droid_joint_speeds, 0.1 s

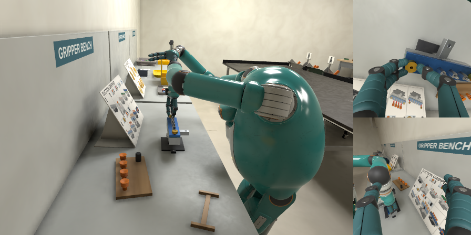R joints 53 59 9 79 -54 85 -140, 523 -285 378, 24 96 -13, 97 -24 3, 126, tips 0 -75 146, 12 74 147, -12 74 147. L joints 107 6 -72 63 -89 100 -163, 428 -130 123, -2 15 -99, -48 87 14, 17, tips 0 18 146, 12 -16 146, -12 -16 145. Torso joints 470. Base. Camera 222 1000 536, 15 -93 -35, -98 -18 5

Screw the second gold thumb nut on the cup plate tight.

[0.00, 0.00, 0.00, 0.01, 0.00, 0.00, 0.00, 0.00, 0.000, 0.000, 0.000, 0.000, 0.000, 0.000, 0.000, 0.000, 0.000, 0.01, 0.02, 0.03, 0.00, 0.03, 0.02, 0.22, 0.99, 0.000, 0.039, 0.013, 0.000, -0.016, 0.005, 0.000, -0.021, 0.005, 0.000, 0.000, 0.000, 0.00]
